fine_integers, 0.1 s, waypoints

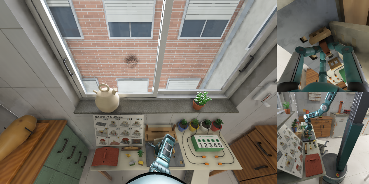R 448 -6 55, 25 -6 -97, 84 -49 25, 14, tips 0 -10 148, 20 11 152, -11 6 150. Base. Head 25 43. Camera 104 35 999, 66 31 -68, 42 -91 0
44776,-558,5464,25480,14839,2858,1365,0,-996,14822,1959,1131,15221,-1108,640,14968,0,0,0,4385,7514

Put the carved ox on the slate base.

44752,-576,5356,25480,14852,2855,0,0,-997,14822,1362,883,15027,-707,539,14770,0,0,0,4256,7531
